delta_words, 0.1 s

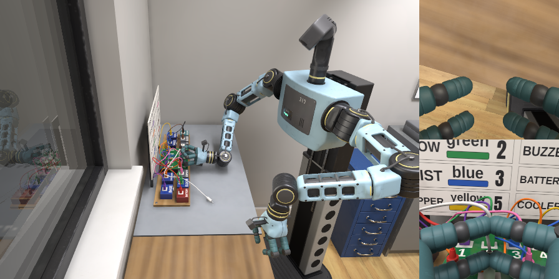R -119 764 1237, -99 -13 -7, -6 -5 100, 0, tips 19 -4 109, 19 6 110, -19 7 109, -19 -6 109. L 194 719 640, -12 99 -4, -36 0 93, 27, tips 19 22 109, 19 -21 109, -19 -22 109, -19 21 109. Base. Camera 854, 2 48 88, 100 -4 0

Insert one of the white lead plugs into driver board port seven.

R left 1 down 9 away 1 tipaway 0 open 1t500513487i500480479m500483482r500517483 L left 1 tipaway 0 open 1t500501500i500500500m500499500r500500500 B500500500
